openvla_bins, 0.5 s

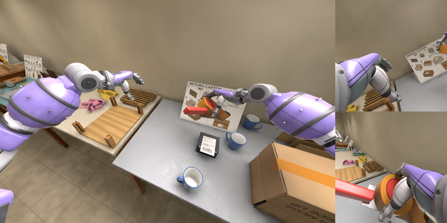R 203 -27 570, -50 61 61, -18 -77 62, 96, tips 14 -15 122, 21 107 123, 4 106 125, -13 103 123. L -147 -101 532, 32 46 83, -34 87 -35, 80, tips 15 1 124, 21 -95 126, 4 -95 125, -12 -95 121. Base. Head 7 41. Camera 1437, 0 -75 -66

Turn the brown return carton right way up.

89 165 147 137 114 58 242 128 128 128 128 128 128 128 128 128 128 128 128 128 128 128 128 128 128 212 128 128 128 128 128 128 128 128 128 128 128 128 128 128 128 128 128
